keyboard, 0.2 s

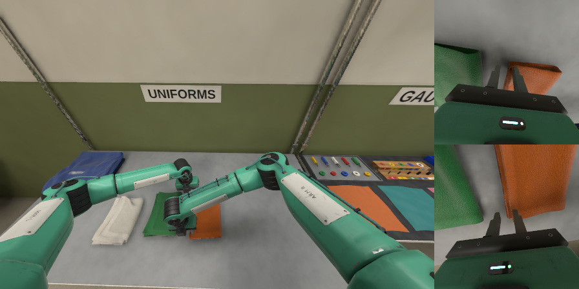R -129 718 248, 11 99 3, 99 -11 2, 28. L -139 718 429, 10 99 -4, 99 -10 5, 28. Base. Head 0 40. Camera 1561, 0 64 76, 100 0 0

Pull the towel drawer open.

R> d1 r11 s1 e1 j2 z3 L> a1 r10 s1 e1 j1 z3
